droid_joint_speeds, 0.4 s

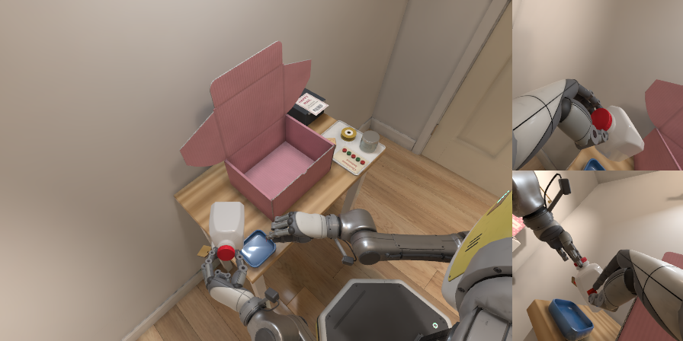R joints -10 -2 -49 99 10 -2 -19, 450 167 96, 57 57 -58, 41 42 81, 2, tips 16 36 134, 17 63 136, 7 47 80, -11 43 71. L joints -24 14 -8 108 -42 -6 128, 494 297 133, 75 -59 -31, -64 -76 -12, 36, tips 14 -23 134, 26 -76 136, 7 -74 135, -11 -46 61. Torso joints 831. Base. Camera 201 370 860, 48 -35 -81, -68 -73 -9

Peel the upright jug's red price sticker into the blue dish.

[0.21, 0.00, -0.02, 0.21, -0.38, -0.96, 0.49, 1.00, 0.003, 0.015, 0.000, 0.002, -0.012, -0.001, 0.000, 0.000, 0.000, 0.000, 0.000, 0.000, 0.16, -0.19, 0.41, -0.26, -0.15, 0.74, -0.49, 0.80, 0.000, 0.000, 0.000, 0.000, 0.000, 0.000, 0.000, 0.000, 0.000, 0.000, 0.000, 0.000, 0.000, 0.000, 0.000, 0.000]
